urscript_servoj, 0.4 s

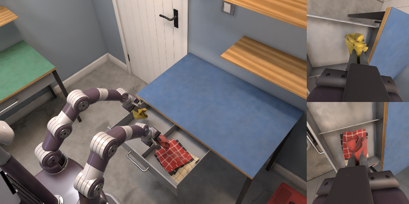R joints -12 18 21 96 -15 22 -65, 534 -109 842, 40 -1 -92, 92 0 40, 13. L joints -2 45 1 83 -1 28 93, 628 170 804, 37 0 -93, 93 0 37, 12. Torso joints 540. Base. Camera 68 -708 2066, 40 51 -76, 71 -70 -9
servoj([-0.2111, 0.3130, 0.3716, 1.6792, -0.2558, 0.3826, -1.1380]) # right
rq_move(219) # right
servoj([-0.0368, 0.7933, 0.0170, 1.4553, -0.0213, 0.4897, 1.6213]) # left
rq_move(222) # left
set_torso([0.540])
set_base([0.000, 0.000, 0.0000])

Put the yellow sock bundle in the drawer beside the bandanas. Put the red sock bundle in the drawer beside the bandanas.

servoj([-0.2111, 0.3144, 0.3709, 1.6782, -0.2541, 0.3842, -1.1400]) # right
rq_move(255) # right
servoj([-0.0393, 0.8333, 0.0119, 1.4124, -0.0227, 0.4988, 1.6302]) # left
rq_move(237) # left
